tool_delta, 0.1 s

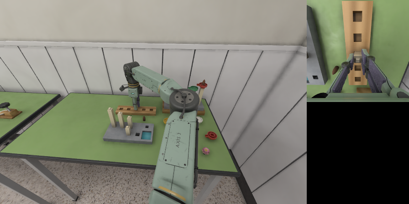R -112 481 611, 0 100 0, 7 0 100, 19. Base. Camera 530, 0 59 81, 100 0 0

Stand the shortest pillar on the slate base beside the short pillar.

R497497477500500500491 B500500500
